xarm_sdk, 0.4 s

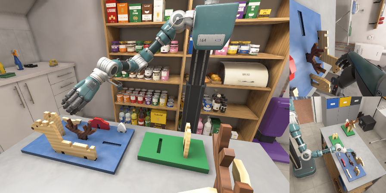R 595 -519 167, 30 -70 -65, 91 42 -2, 42, tips 15 18 124, 21 76 126, 4 75 125, -13 76 122, -28 77 110. Base. Camera 959 -106 425, -87 -27 -41, -29 96 0
arm.set_servo_cartesian([595.1, -518.8, 166.7, -177.9, 49.5, 116.2])
arm.set_gripper_position(373)
arm.move_thumb(14.9, 18.1, 124.5)
arm.move_index(21.3, 75.6, 125.9)
arm.move_middle(4.4, 75.0, 125.2)
arm.move_ring(-12.7, 75.8, 121.8)
arm.move_little(-28.0, 77.2, 109.7)
base.move(0.0, 0.0, 0.0)

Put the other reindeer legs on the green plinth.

arm.set_servo_cartesian([609.0, -603.7, 161.0, -179.0, 49.0, 98.2])
arm.set_gripper_position(372)
arm.move_thumb(14.2, 18.3, 124.5)
arm.move_ring(-12.9, 75.5, 121.4)
arm.move_little(-28.0, 77.4, 109.7)
